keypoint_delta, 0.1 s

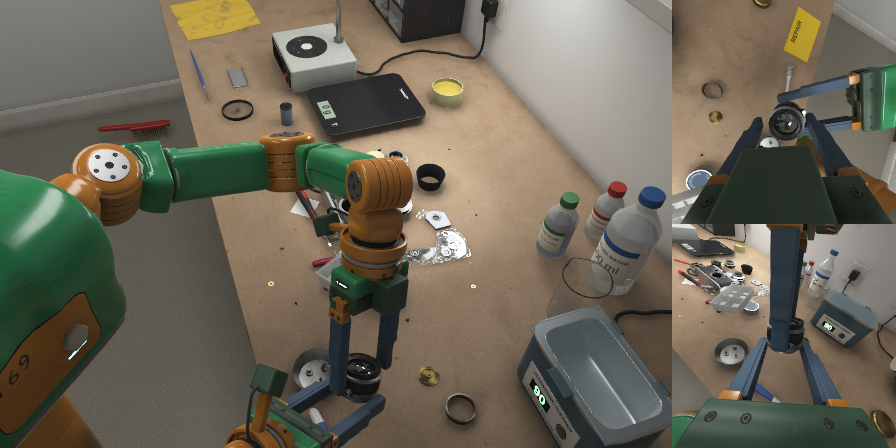R 20 645 325, 59 47 65, 79 -18 -59, 47. L 28 622 343, -6 92 -39, -74 -30 -60, 63. Camera 783, 0 74 68, 100 0 0

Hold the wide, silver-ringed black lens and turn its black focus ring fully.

R499500500509497494493501505 L501500499510499497485502508
